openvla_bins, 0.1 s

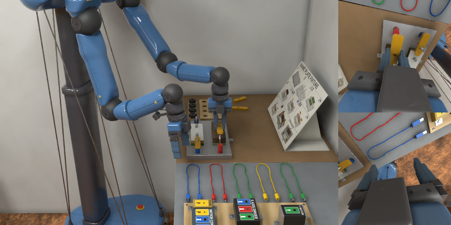R 48 138 1592, 15 92 36, -32 39 -86, 94. L 213 56 1774, 4 90 43, -100 2 6, 23. Base. Camera 964, -3 -90 -44

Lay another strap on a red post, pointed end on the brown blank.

128 128 128 128 128 128 255 128 128 128 128 128 128 30 128 127 128
